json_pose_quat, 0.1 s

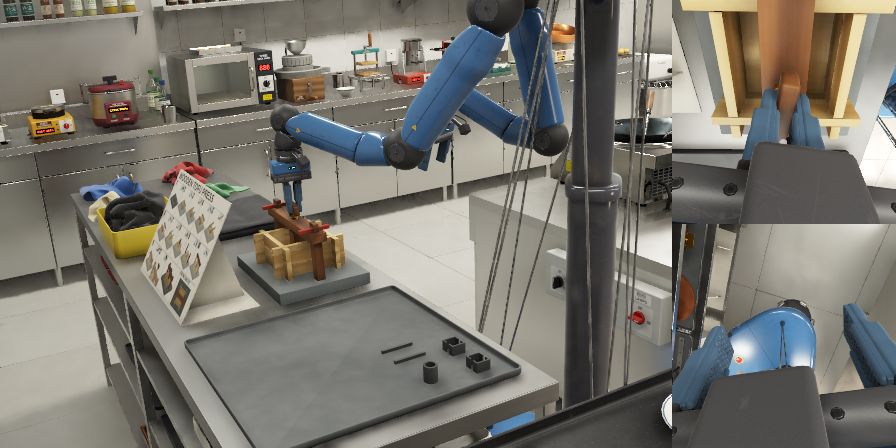R 324 -302 200, 24 -8 -97, -32 -95 0, 94. L 594 121 185, 0 0 -100, -83 -56 0, 13. Base. Camera -110 1787 719, 32 -90 -31, -95 -31 -7
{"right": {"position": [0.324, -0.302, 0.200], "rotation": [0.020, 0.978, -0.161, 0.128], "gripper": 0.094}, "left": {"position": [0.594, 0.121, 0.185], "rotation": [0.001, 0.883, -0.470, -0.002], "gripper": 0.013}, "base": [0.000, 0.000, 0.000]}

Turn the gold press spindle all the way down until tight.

{"left": {"position": [0.594, 0.121, 0.183], "rotation": [-0.002, 0.742, -0.671, -0.001], "gripper": 0.000}}
